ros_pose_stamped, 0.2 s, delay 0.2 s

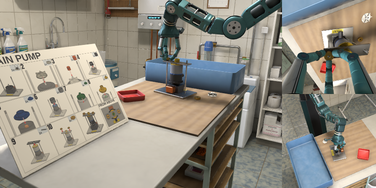R 605 169 176, -1 1 -100, -83 56 1, 22, tips 0 -20 152, 16 9 152, -17 10 152. Base. Camera -196 1160 371, 67 -68 -29, -71 -70 2
pose: {position: {x: 0.6045, y: 0.1686, z: 0.1758}, orientation: {x: 0.468, y: -0.884, z: -0.005, w: 0.003}}
gripper: {position: 0.0223}
thumb: {thumb_x: 0.0000, thumb_y: -0.0199, thumb_z: 0.1519}
index: {index_x: 0.0164, index_y: 0.0095, index_z: 0.1521}
middle: {middle_x: -0.0170, middle_y: 0.0098, middle_z: 0.1521}
base: {forward: 0.0000, left: 0.0000, turn_left: 0.000}

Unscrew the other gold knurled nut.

pose: {position: {x: 0.6046, y: 0.1683, z: 0.1766}, orientation: {x: 0.744, y: -0.668, z: -0.002, w: -0.002}}
gripper: {position: 0.0073}
thumb: {thumb_x: 0.0000, thumb_y: -0.0177, thumb_z: 0.1507}
index: {index_x: 0.0132, index_y: 0.0073, index_z: 0.1510}
middle: {middle_x: -0.0139, middle_y: 0.0078, middle_z: 0.1510}
base: {forward: -0.0001, left: 0.0000, turn_left: 0.000}
